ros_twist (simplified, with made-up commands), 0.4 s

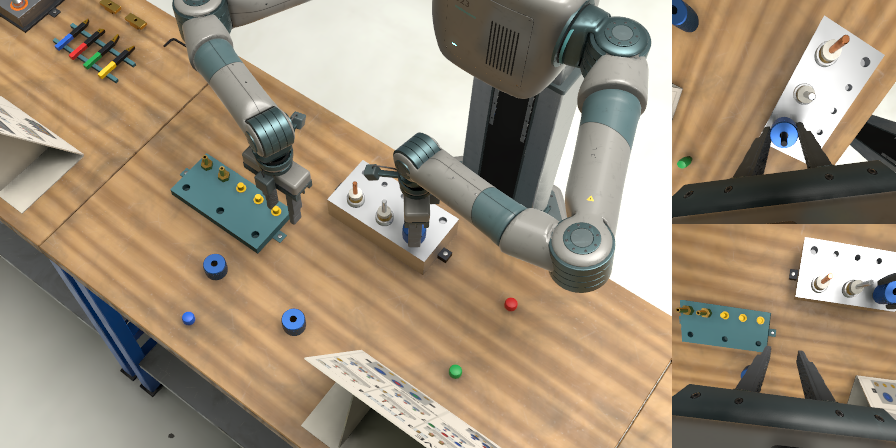R 603 -141 162, 0 0 -100, 0 100 0, 48. L 452 69 90, 0 0 -100, -79 -61 0, 47. Base. Camera 1227 569 1701, -37 -34 -86, -62 78 -4

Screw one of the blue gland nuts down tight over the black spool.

right_twist: {linear: {x: 0.000, y: 0.000, z: 0.000}, angular: {x: 0.00, y: 0.00, z: 0.00}}
right_gripper: {position: 0.048}
left_twist: {linear: {x: 0.000, y: 0.001, z: 0.000}, angular: {x: 0.01, y: 0.01, z: -2.13}}
left_gripper: {position: 0.041}
cmd_vel: {linear: {x: 0.000, y: 0.000}, angular: {z: 0.000}}
